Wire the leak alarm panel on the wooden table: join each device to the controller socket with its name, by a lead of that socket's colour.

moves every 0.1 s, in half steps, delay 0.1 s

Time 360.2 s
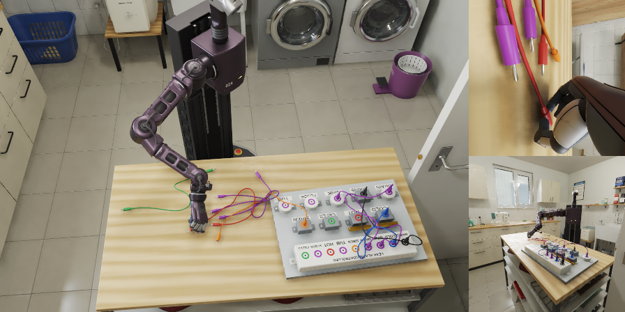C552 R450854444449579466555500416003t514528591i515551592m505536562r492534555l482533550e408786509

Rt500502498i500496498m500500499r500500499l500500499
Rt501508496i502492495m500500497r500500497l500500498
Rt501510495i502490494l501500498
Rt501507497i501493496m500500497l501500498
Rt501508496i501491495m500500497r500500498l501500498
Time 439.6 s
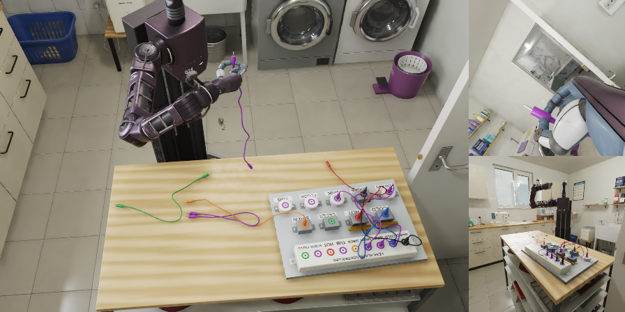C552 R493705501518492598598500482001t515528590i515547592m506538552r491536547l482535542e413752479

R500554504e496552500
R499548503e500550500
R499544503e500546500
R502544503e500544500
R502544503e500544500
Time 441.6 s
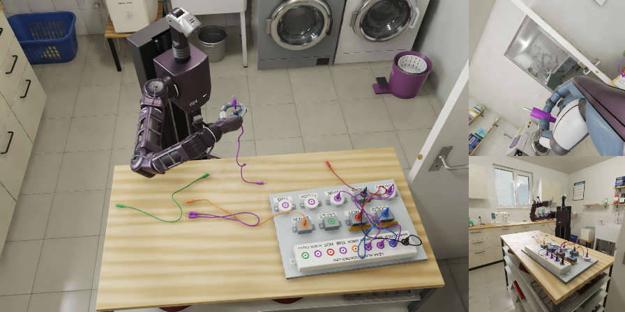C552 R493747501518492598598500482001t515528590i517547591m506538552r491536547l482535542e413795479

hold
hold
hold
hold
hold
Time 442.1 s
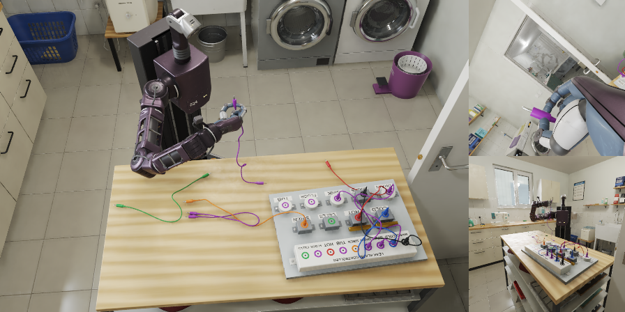C552 R493747501518492598598500482001t515528590i517547591m506538552r491536547l482535542e413796479

R500510504499500503500
R503520505500500504500e497518502
R505532504498502508500e499524503
R506540506493504511500
R506548506485508514500
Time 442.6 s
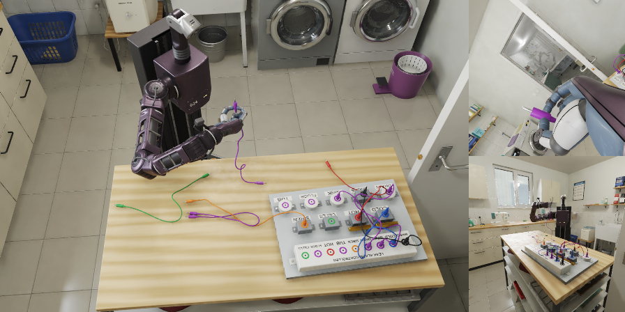C552 R493752501520493598598504481001t515528590i517547591m506538552r491536547l482535542e413798479

R506552506478510514500
R506552506472510512500
R507550507468510513500
R507546507466510514500
R506544506466508514500
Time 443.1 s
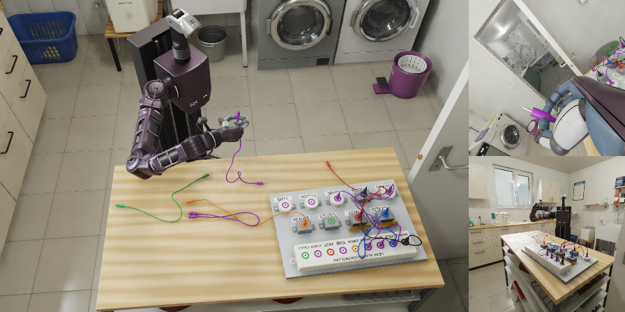C552 R495765502527516595595509471001t515528590i517547591m506538552r491536547l482535542e408798479

R506538506470506512500t502508497
R505534504474504511500
R505524504481504507500
R503514505487502506500
hold
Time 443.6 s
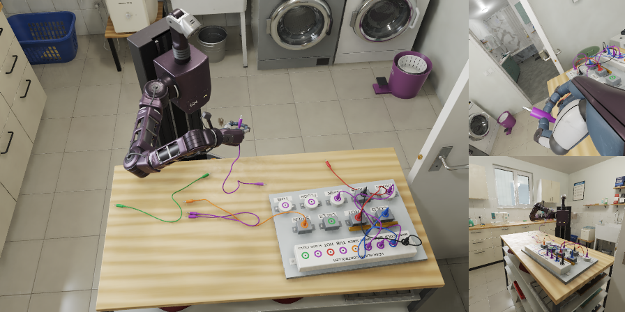C552 R496774502529538588593511465001t515528590i517547591m506538552r491536547l482535542e407795479

R500502504
hold
hold
hold
hold
B501504500
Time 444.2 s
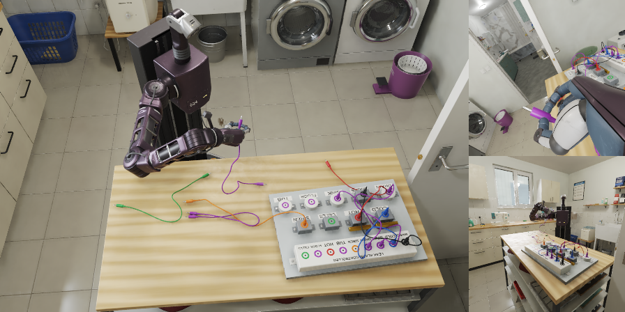C552 R496775502529540587593511465001t515528590i517547591m506538552r491536547l482535542e407795479

B504515500
B508530500
B511543500
B513551500
B514553500
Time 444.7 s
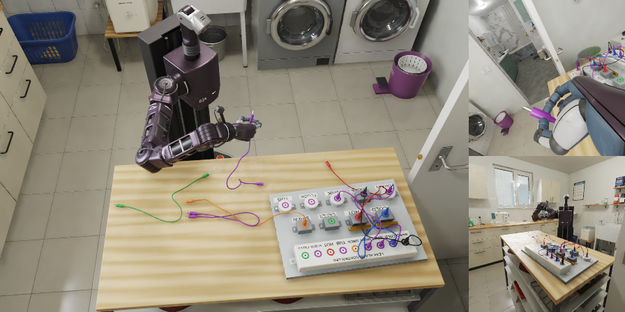C552 R509775510529540587593511464001t515528590i517547591m506538552r491536547l482535542e418794485

B513549500
B510539500
B507526500
hold
hold
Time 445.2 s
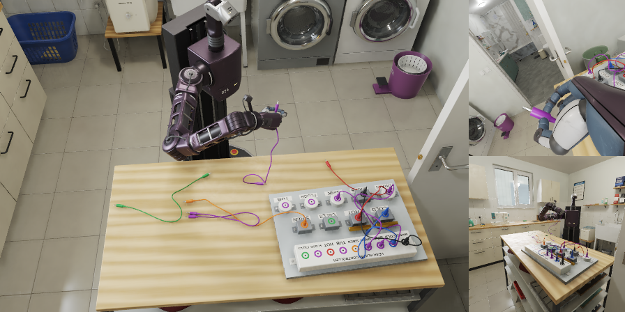C552 R529775520528540587593511465001t515528590i517547591m506538552r491536547l482535542e438795496

hold
hold
hold
hold
hold
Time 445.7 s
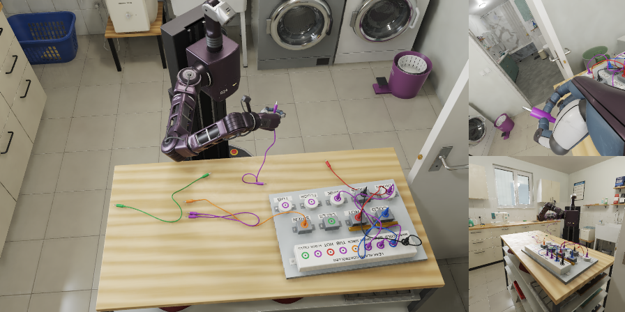C552 R528775519528540587593511465001t515528590i517547591m506538552r491536547l482535542e438795496

hold
hold
hold
hold
hold
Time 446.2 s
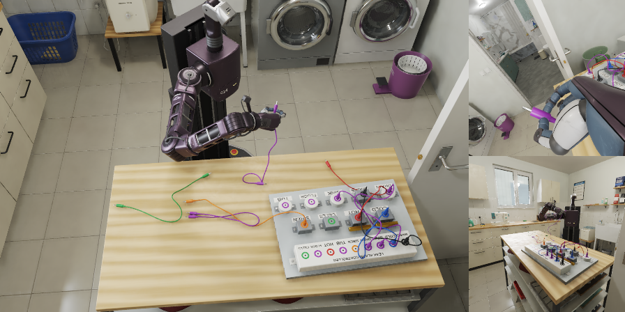C552 R528775519529540587593511465001t515528590i517547591m506538552r491536547l482535542e438795496

R503500501496500500500
R507502496489500502500
R513504490483500503500
R517508485477500505500
R520512479468500505500
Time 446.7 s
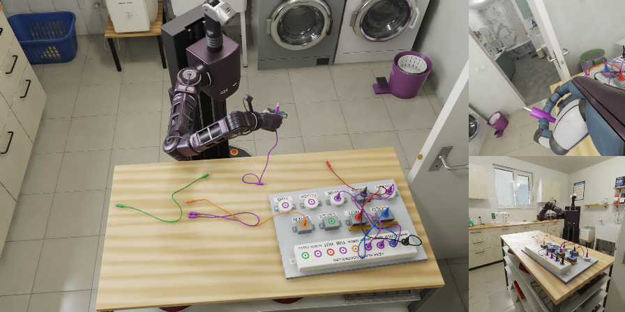C552 R529776517528547584593510464001t515528590i517547591m506538552r491536547l482535542e440793496

R524512474462500507500e521468496
R526514470460500508500
R526514470459500506500t502509496e513456502
R525514468459500506500t502511495i500491495e513456502
R524514466459500506500t503512494i501489494e514458503
